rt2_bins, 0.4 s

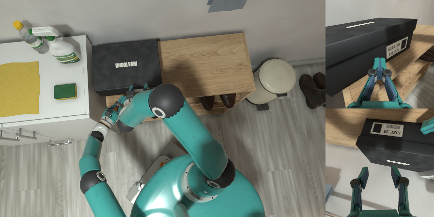R 509 -287 200, 38 -67 -64, 73 64 -25, 54. L 576 -217 57, 16 -97 -17, -98 -14 -12, 0. Camera 236 -109 1211, 13 -17 -98, -78 -62 0

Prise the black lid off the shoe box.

0 136 132 113 90 160 156 111 128 128 128 128 128 128 255
